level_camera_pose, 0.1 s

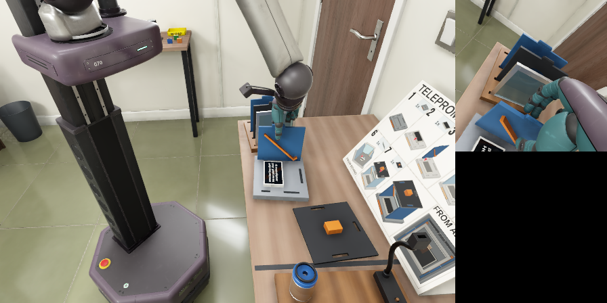R 127 462 661, 0 100 0, 12 0 99, 35, tips 15 21 124, 23 71 125, 8 71 125, -9 40 63, -21 39 57. Base. Camera 592, -2 63 78, 100 4 0
R532615415500600500512500599035t500500500i500500500m500500500r500500500l500500500 B500500500

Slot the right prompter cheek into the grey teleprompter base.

R532615415500600500512500599036i500501500m499502500r500500503l500500502
